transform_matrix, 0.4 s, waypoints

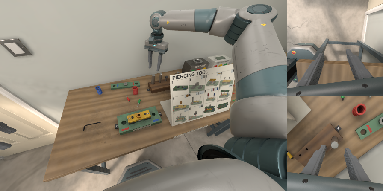R 660 -262 1046, 0 0 -100, 77 64 0, 52. L 422 481 991, 0 0 -100, 98 21 0, 60. Base. Head -17 48. Camera 130 -22 1410, 63 -20 -75, -30 -96 0
right matrix: -0.644 0.765 -0.002 0.660 0.765 0.644 0.000 -0.262 0.001 -0.001 -1.000 1.046; gripper: 0.052
left matrix: -0.205 0.979 -0.001 0.422 0.979 0.205 0.000 0.481 0.001 -0.001 -1.000 0.991; gripper: 0.060
base: 0.000 0.000 0.000
head: -0.300 0.845

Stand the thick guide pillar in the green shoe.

right matrix: -0.643 0.766 -0.003 0.659 0.766 0.643 -0.001 -0.263 0.002 -0.003 -1.000 0.960
left matrix: -0.205 0.979 -0.001 0.422 0.979 0.205 0.001 0.481 0.001 -0.001 -1.000 0.990
